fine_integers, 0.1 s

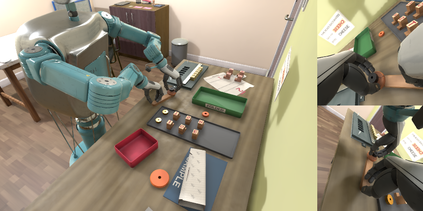R 422 24 30, 1 1 -100, 76 65 2, 18, tips 15 30 125, 24 63 126, 7 63 125. L 497 123 45, 0 0 -100, -100 -1 0, 32, tips 15 -23 124, 24 -70 125, 7 -71 125. Base. Camera 658 -720 623, -21 75 -63, 97 25 -3
42152,2398,3017,13093,28471,263,1798,1482,3003,12458,2356,6326,12551,680,6276,12535,49721,12348,4517,22294,-22127,33,3248,1521,-2279,12418,2426,-6999,12505,658,-7054,12498,0,0,0

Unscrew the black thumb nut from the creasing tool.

42026,2157,2197,13158,28514,-25,2006,1526,2933,12474,2398,6592,12631,580,6476,12635,49748,12354,4433,20588,-23720,26,3349,1486,-2192,12418,2425,-7049,12507,658,-7135,12497,2,10,-1
